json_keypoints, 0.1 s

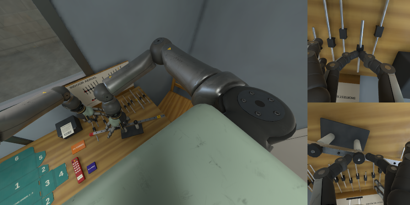R 415 -13 130, 0 6 -100, 3 100 6, 27, tips 0 -23 144, 23 93 137, 0 22 146, -23 91 138. L 612 127 63, -1 -6 -100, -1 100 -6, 0, tips 0 9 144, 23 -78 145, 0 -7 147, -23 -78 145. Base. Camera 113 -41 760, 43 -32 -84, -59 -81 0
{"right": {"points": [415.6, -20.9, 250.0, 414.2, -36.8, 128.8, 415.8, 10.3, 131.8], "thumb": [0.0, -23.3, 143.9], "index": [23.0, 93.0, 137.1], "middle": [0.0, 21.6, 145.7], "ring": [-23.0, 91.4, 137.6]}, "left": {"points": [613.2, 134.0, 183.2, 612.4, 137.3, 62.9, 612.5, 117.4, 64.0], "thumb": [0.0, 8.7, 144.5], "index": [23.0, -77.6, 144.9], "middle": [0.0, -7.2, 146.8], "ring": [-23.0, -78.3, 144.6]}, "base": [0.0, 0.0, 0.000]}

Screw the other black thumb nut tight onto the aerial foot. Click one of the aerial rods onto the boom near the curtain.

{"right": {"points": [418.3, -21.6, 251.0, 416.6, -38.2, 129.4, 418.3, 12.5, 133.2], "thumb": [0.0, -24.5, 144.4], "index": [23.0, 99.5, 131.4], "middle": [0.0, 22.7, 146.1], "ring": [-23.0, 101.0, 130.5]}, "left": {"points": [613.5, 133.7, 183.1, 612.6, 137.1, 62.8, 612.7, 117.2, 63.9], "thumb": [0.0, -9.9, 134.5], "index": [23.0, -77.5, 144.9], "middle": [0.0, 20.0, 129.7], "ring": [-23.0, -78.1, 144.5]}}
